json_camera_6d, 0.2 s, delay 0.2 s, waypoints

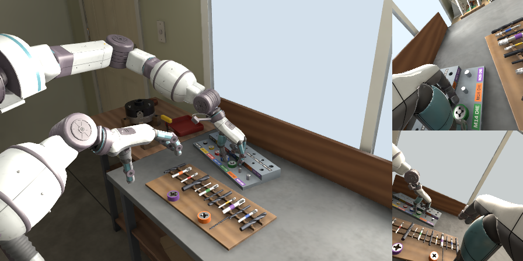R -119 86 996, 31 68 66, 81 -56 19, 119, tips 21 -14 152, 30 130 154, 6 130 154. L 142 116 1452, 5 90 44, -87 -18 46, 23, tips 21 -28 153, 22 -88 155, 9 -54 90. Base. Camera 790, -5 -90 -44
{"right": {"position": [-0.119, 0.086, 0.996], "rotation": [-0.498, -0.475, 0.726, 0.809, -0.556, 0.192], "gripper": 0.119, "thumb": [0.021, -0.014, 0.152], "index": [0.030, 0.130, 0.154], "middle": [0.006, 0.130, 0.154]}, "left": {"position": [0.142, 0.116, 1.452], "rotation": [-0.491, 0.402, -0.773, -0.870, -0.179, 0.459], "gripper": 0.023, "thumb": [0.021, -0.028, 0.153], "index": [0.022, -0.088, 0.155], "middle": [0.009, -0.054, 0.090]}, "base": [0.000, 0.000, 0.000]}

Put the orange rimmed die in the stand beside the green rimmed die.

{"right": {"position": [-0.119, 0.086, 0.996], "rotation": [-0.491, -0.477, 0.729, 0.812, -0.553, 0.185], "gripper": 0.119, "thumb": [0.021, -0.014, 0.152], "index": [0.030, 0.130, 0.154], "middle": [0.006, 0.130, 0.155]}, "left": {"position": [0.122, 0.102, 1.388], "rotation": [-0.491, 0.402, -0.773, -0.870, -0.179, 0.460], "gripper": 0.031, "thumb": [0.021, -0.022, 0.153], "index": [0.022, -0.094, 0.155], "middle": [0.008, -0.055, 0.092]}, "base": [0.001, 0.000, 0.001]}
